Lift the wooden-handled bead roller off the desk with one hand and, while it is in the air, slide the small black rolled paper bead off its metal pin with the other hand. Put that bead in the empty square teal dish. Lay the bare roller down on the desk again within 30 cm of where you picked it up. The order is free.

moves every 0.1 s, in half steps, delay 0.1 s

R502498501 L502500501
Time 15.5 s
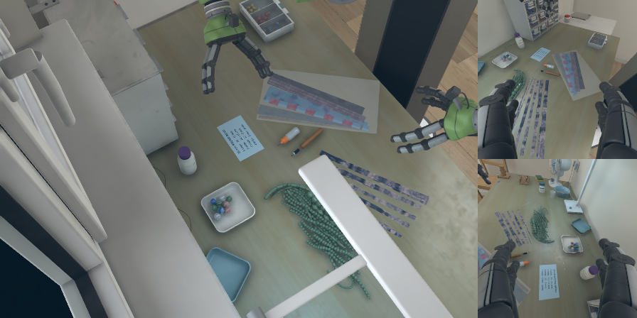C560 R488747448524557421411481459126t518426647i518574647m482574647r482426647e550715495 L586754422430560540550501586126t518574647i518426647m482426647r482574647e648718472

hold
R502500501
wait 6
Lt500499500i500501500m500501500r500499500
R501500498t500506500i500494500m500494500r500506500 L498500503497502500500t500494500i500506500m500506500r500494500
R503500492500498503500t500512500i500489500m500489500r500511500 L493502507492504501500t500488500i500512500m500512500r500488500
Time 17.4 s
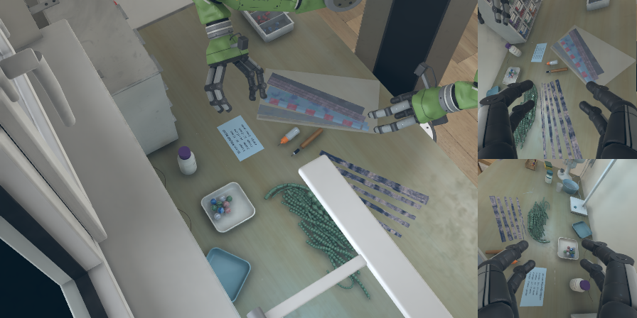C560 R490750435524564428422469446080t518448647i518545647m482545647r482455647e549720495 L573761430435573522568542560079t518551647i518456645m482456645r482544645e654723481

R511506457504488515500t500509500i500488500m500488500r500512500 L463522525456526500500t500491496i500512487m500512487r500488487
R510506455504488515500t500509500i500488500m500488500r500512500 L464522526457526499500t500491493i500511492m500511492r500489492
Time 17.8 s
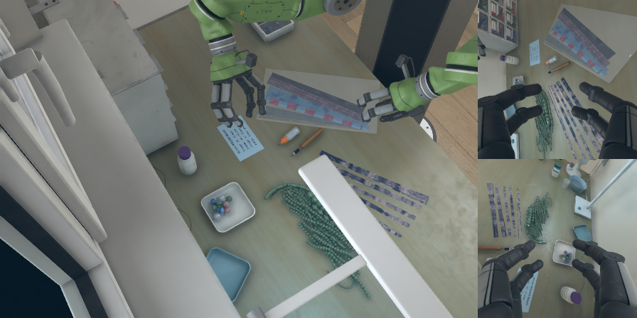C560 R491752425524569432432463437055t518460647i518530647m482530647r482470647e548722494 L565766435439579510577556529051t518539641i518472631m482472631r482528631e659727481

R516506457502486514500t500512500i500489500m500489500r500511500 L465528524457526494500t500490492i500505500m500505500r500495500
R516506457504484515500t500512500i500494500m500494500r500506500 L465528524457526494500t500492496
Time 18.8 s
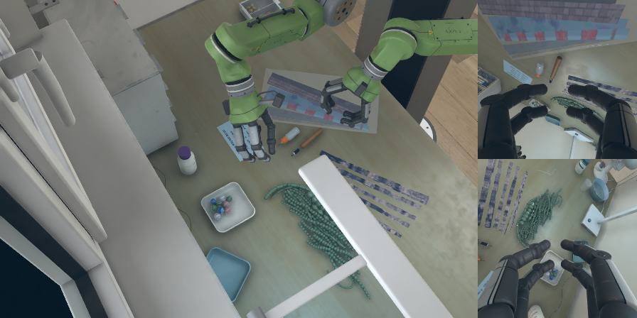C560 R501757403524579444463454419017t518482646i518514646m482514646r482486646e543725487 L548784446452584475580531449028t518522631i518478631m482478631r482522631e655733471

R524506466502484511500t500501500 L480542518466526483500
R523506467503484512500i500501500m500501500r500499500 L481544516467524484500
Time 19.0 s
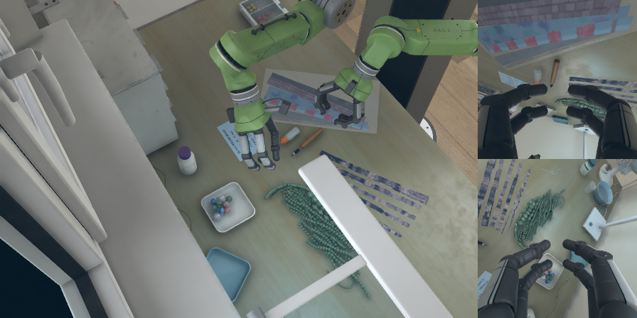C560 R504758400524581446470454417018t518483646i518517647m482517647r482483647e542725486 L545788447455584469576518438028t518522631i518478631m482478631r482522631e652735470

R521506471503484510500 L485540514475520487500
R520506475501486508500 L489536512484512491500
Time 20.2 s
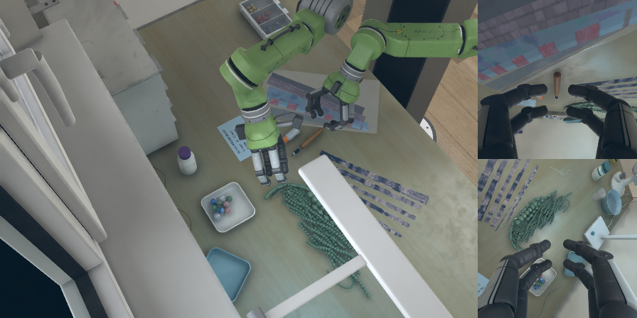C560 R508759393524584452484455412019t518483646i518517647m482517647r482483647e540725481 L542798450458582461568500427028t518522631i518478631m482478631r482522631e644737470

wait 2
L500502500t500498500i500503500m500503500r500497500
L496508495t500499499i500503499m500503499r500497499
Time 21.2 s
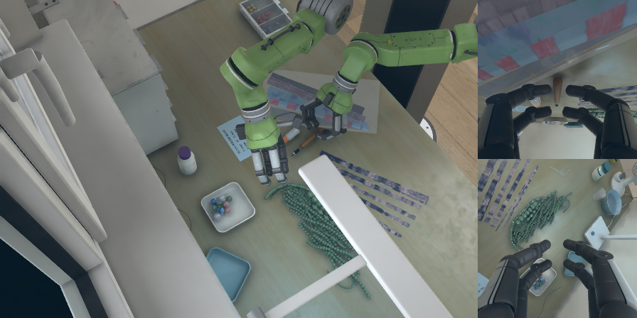C560 R508759393524584452484455412019t518483646i518517647m482517647r482483647e540725481 L537806446458582461568500427018t518518630i518485630m482485630r482515630e639738470

Lt500495500i500505500m500505500r500495500
Lt500496500i500505500m500505500r500495500
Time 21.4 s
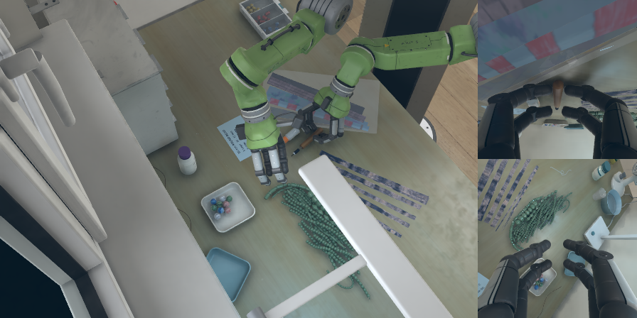C560 R508759393524584452484455412019t518483646i518517647m482517647r482483647e540725481 L536808445458582461568500427014t518516630i518486630m482486630r482514630e637738470

L504502501t500501500i500499500m500505500r500495500
Lt500502500m500505500r500495500
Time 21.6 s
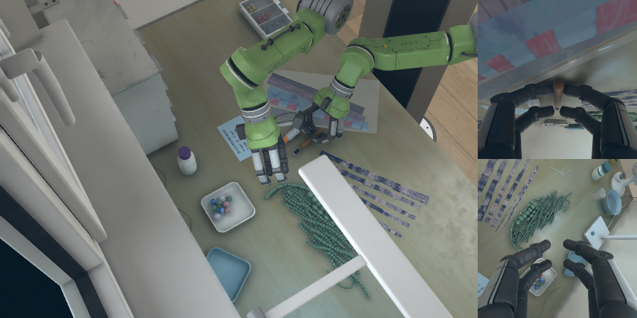C560 R508759393524584452484455412019t518483646i518517647m482517647r482483647e540725481 L536808445458582461568500427011t518514631i518487631m482489631r482511631e637738470

R502498501 Lm500505500r500495500
Lt500498500i500503499m500502499r500498499
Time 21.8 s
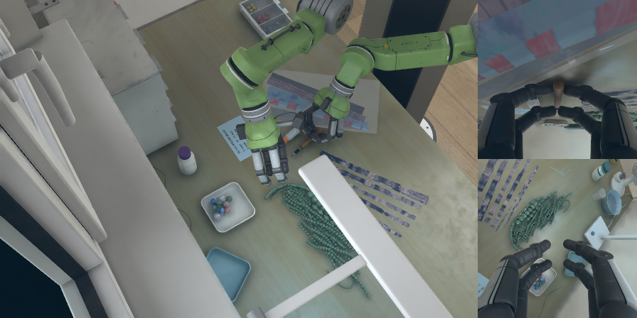C560 R508759393524584452484455412019t518483646i518517647m482517647r482483647e540725481 L536808445458582461568500427012t518515630i518487630m482492631r482508631e637738470

Lt500495498i500508497m500505496r500495496
Lt500492496i500512494m500509492r500491492
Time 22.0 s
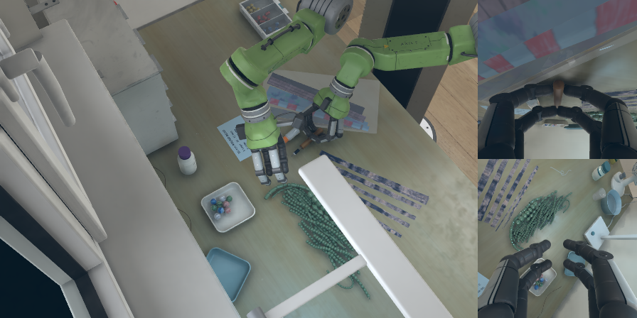C560 R508759393524584452484455412019t518483646i518517647m482517647r482483647e540725481 L536808445458582461568500427012t518515630i518487630m482493631r482507631e637738470

Lt500492496i500512494m500510493r500490493
L502496501t500491496i500512494m500510494r500490494
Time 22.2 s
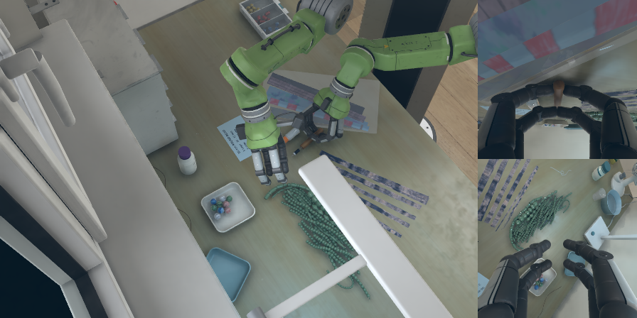C560 R508759393524584452484455412019t518483646i518517647m482517647r482483647e540725481 L536808445458582461568500427009t518514630i518489630m482494629r482506629e637738470

L502490501
L503474495497504498500t500493497i500511495m500509495r500491495
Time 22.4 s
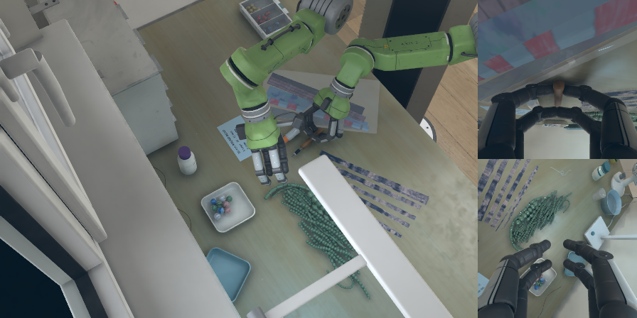C560 R508759393524584452484455412019t518483646i518517647m482517647r482483647e540725481 L536808445458582461568500427009t518513630i518488630m482494629r482506629e637738470

R504498501 L506454485495510497500t500496499i500507497m500505498r500495498
R509496501 L510432465491520491500t500497498i500506497m500504498r500496498
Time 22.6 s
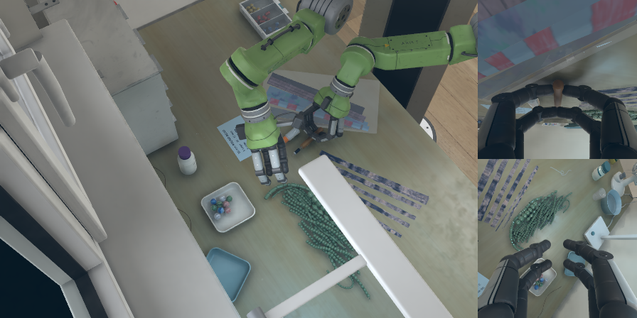C560 R508759393524584452484455412019t518483646i518517647m482517647r482483647e540725481 L536806444458582461567499426009t518513630i518488630m482494629r482506629e638738469

R513494502 L512414445488528486500t500496498i500507497
R519494501 L515408427484534481500
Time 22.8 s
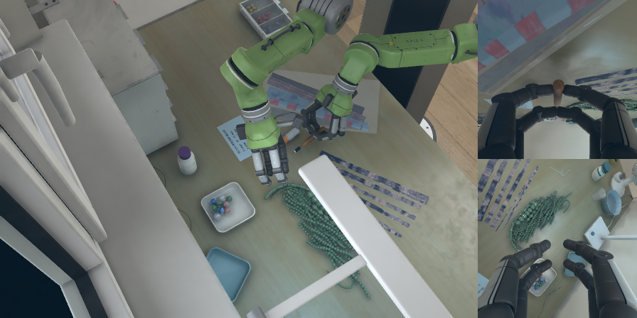C560 R509759393524584452484455412019t518483646i518517647m482517647r482483647e540725481 L537799441458582462562495422009t518514631i518488631m482494629r482506629e640737469

R524492500 L518410417482538480500t500495497i500508496m500506497r500494497
R527490500 L519414408482540480500t500494496i500509495m500507496r500493496
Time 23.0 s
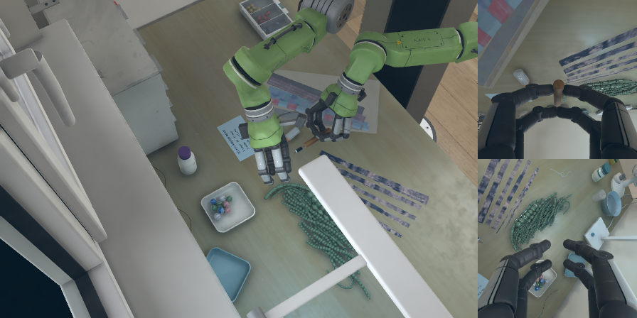C560 R510759393524584452484455412019t518483646i518517647m482517647r482483647e541725482 L539789434459583462552487415009t518514631i518488631m482494629r482506629e641735469

R529490501 L520418404481540482500t500493496i500510494m500508495r500492495
R529492501 L520422399481540482500t500492496i500511494m500509495r500491495
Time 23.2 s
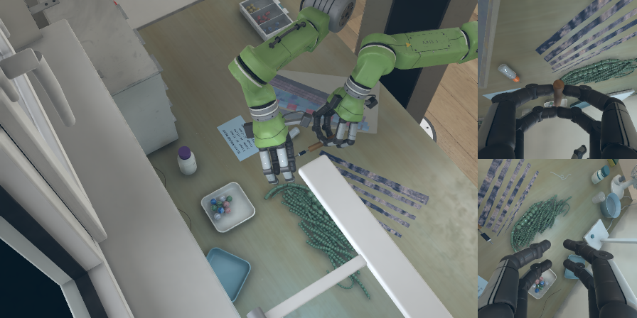C560 R513758393524584452484455412019t518483646i518517647m482517647r482483647e542725483 L541780424459584464537479410009t518513630i518488630m482494629r482506629e640733468

R526492501 L523428399482540480500i500513493m500510494r500490494
R526492501 L523432396483538483500
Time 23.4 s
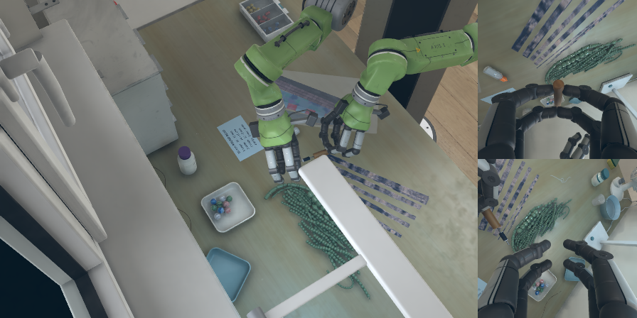C560 R516757393524584452484455412019t518483646i518517647m482517647r482483647e544725483 L543772413459584464522471407009t518513630i518488630m482494629r482506629e638732466

R527492500 L523438399483538483500
R529492501 L520448414486532485500
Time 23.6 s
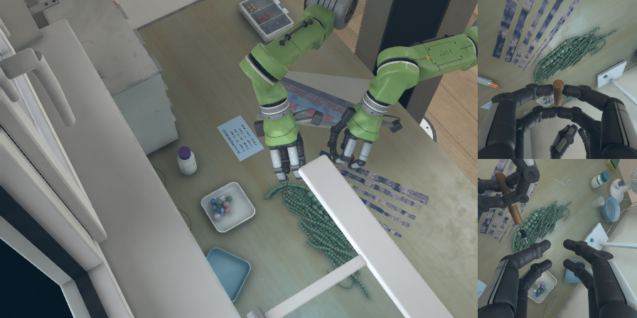C560 R518756393524584452484455412019t518483646i518517647m482517647r482483647e545725484 L545765402459585465506465407009t518513630i518488630m482494629r482506629e635730462

R526492501 L515460434488524489500
R523492502 L511478464493514493500
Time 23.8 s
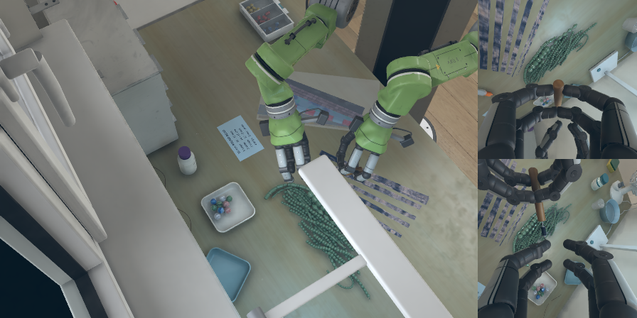C560 R521756392524584452484455412019t518483646i518517647m482517647r482483647e546725485 L547759392460585466492460409009t518513630i518488630m482494629r482506629e632728458

R519492501 L505490486
Lt500494497i500509495m500507496r500493496
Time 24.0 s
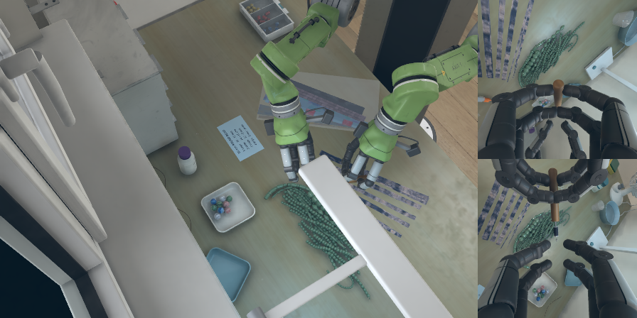C560 R524755392524584452484455412019t518483646i518517647m482517647r482483647e546725486 L548757388460585467485458410009t518513630i518488630m482494629r482506629e630727455

Lt500497498i500506497m500504498r500496498
R502500501
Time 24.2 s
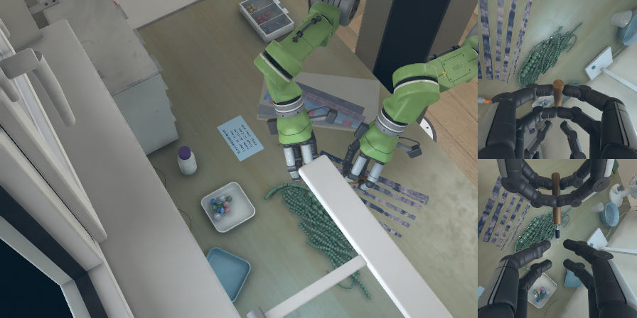C560 R525755392524584452484455412019t518483646i518517647m482517647r482483647e547725486 L548757387460586467485458411009t518513630i518488630m482494629r482506629e630727455

hold
Lt500496498
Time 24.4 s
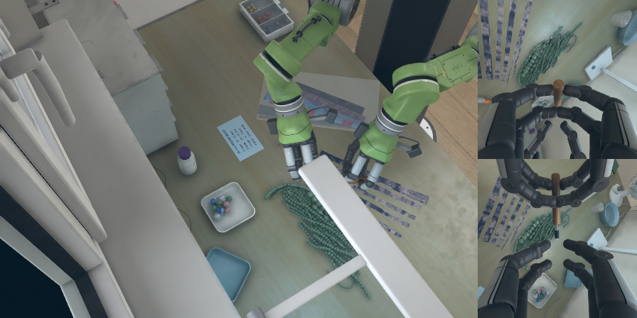C560 R525755392524584452484455412019t518483646i518517647m482517647r482483647e547725486 L548757387461586466485458411009t518514631i518488631m482494629r482506629e630727455

hold
R503500502
R506502499
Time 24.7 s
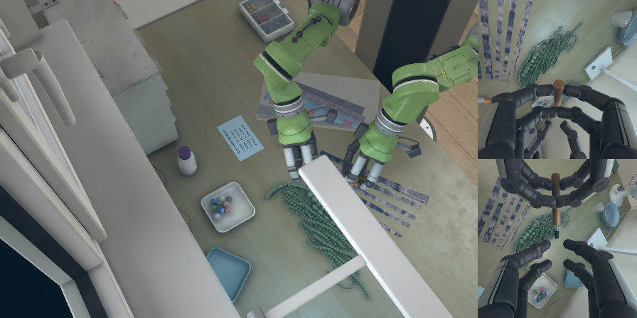C560 R525755392524584452484455412019t518483646i518517647m482517647r482483647e547725486 L548757387461586466485458411009t518514631i518488631m482494629r482506629e630727455

R509508494
R514516490
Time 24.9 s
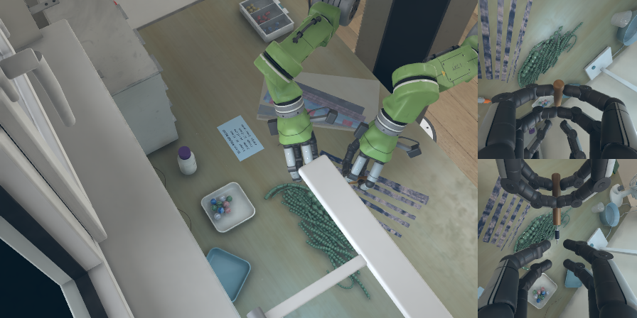C560 R525755392524584452484455412019t518483646i518517647m482517647r482483647e547725486 L548757387461585466485458411009t518514631i518488631m482494629r482506629e630727455

R517524487
R515524486500502500500
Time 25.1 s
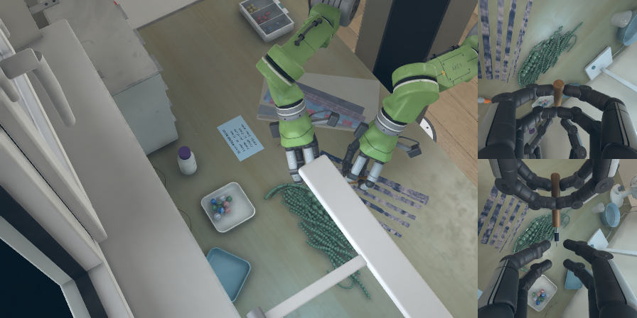C560 R526757391524584452484455412019t518483646i518517647m482517647r482483647e547725486 L548757387461585466485458411009t518514631i518488631m482494629r482506629e630727455

R511520488t500504500i500495500m500495500r500505500
R507514493
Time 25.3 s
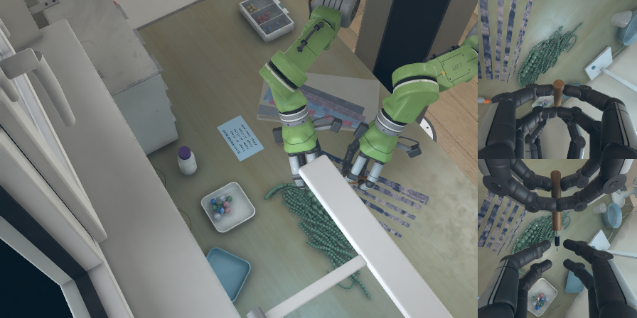C560 R528760389524584452484455412019t518483646i518517647m482517647r482483647e547726486 L548757387461586466485458411009t518514631i518488631m482494629r482506629e630727455

R505506496t500504500i500495500m500495500r500505500
Rt500504500i500495500m500495500r500505500
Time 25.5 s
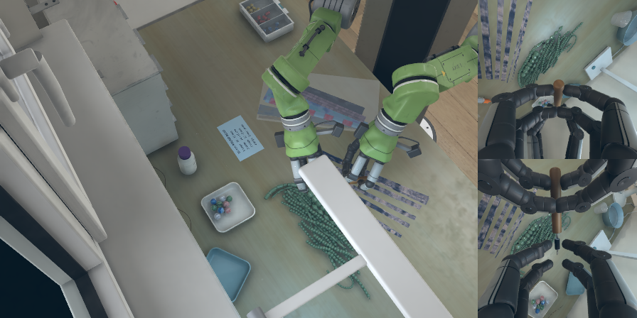C560 R528762388524584452484455412012t518486646i518514647m482514647r482486647e547727485 L548757387461586466485458411009t518514631i518488631m482494629r482506629e630727455

Rt500504500i500495500m500495500r500505500
Rt500504500i500494500m500495500r500505500
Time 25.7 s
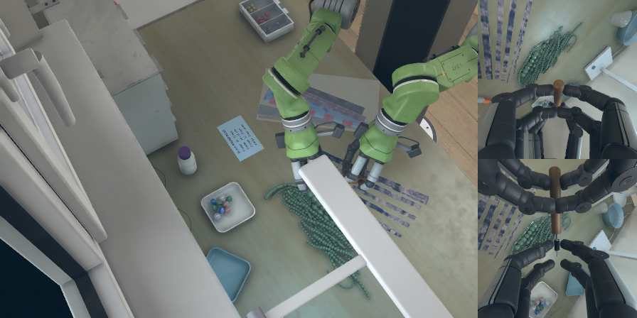C560 R529762388524584452484455412008t518488646i518512647m482512647r482488647e547727485 L548757387461585466485458411009t518514631i518488631m482494629r482506629e630727455

Rt500499500i500499500m500494500r500506500
Rt500503498i500495497m500497498r500503498
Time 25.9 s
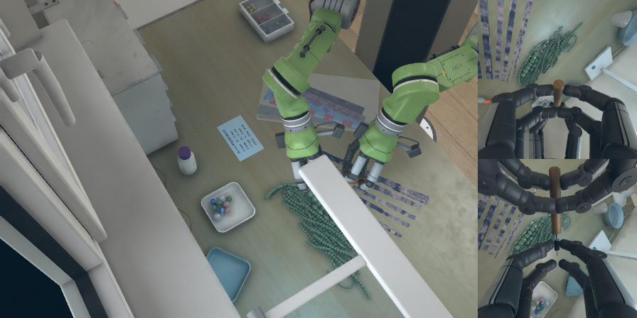C560 R529762388524584452484455412006t518489647i518511648m482509647r482491647e547727485 L548757387461585466485458411009t518514631i518488631m482494629r482506629e630727455

Rt500507497i500490495m500493496r500507496
Rt500511496i500486494m500489494r500511494
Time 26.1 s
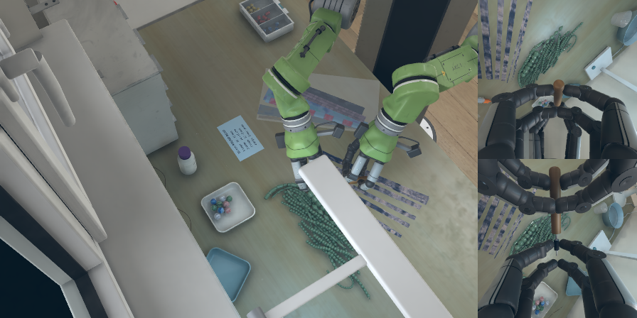C560 R529762388524584452483455412006t518488647i518510647m482507647r482493647e547727485 L548757387461586466485458411009t518514631i518488631m482494629r482506629e630727455

Ri500486494m500489494r500511494
R500500503
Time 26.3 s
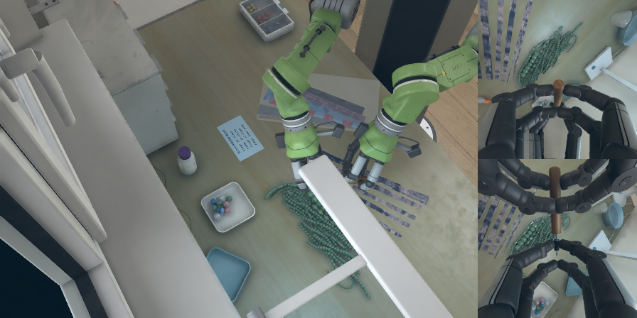C560 R529762388524584452483455412004t518490646i518509647m482506646r482494646e547727485 L548757387461586466485458411009t518514631i518488631m482494629r482506629e630727455

R499500502
R494502501
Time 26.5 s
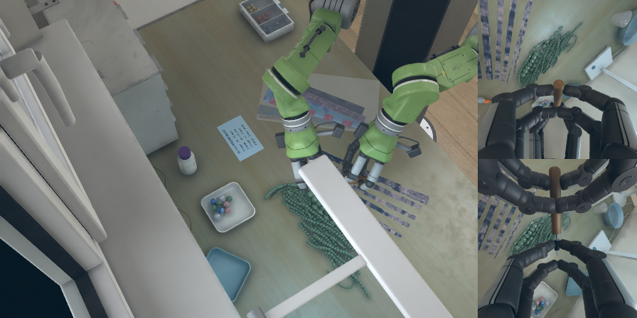C560 R529762388524584452484455412003t518490646i518509647m482506645r482494645e547727486 L548757387461585466485458411009t518514631i518488631m482494629r482506629e630727455

R486502502
R478506504
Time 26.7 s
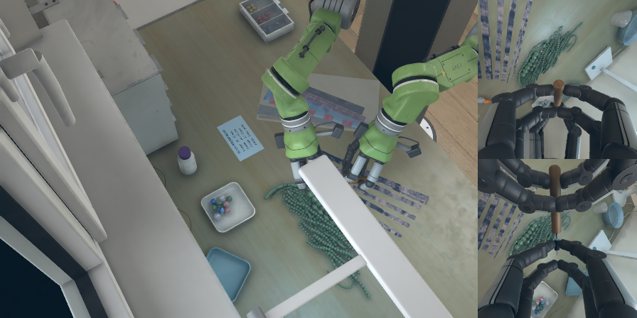C560 R528762388524584452483455412003t518490646i518509647m482506645r482494645e547727485 L548757387461585466485458411009t518514631i518488631m482494629r482506629e630727455

R470508504
R468508504
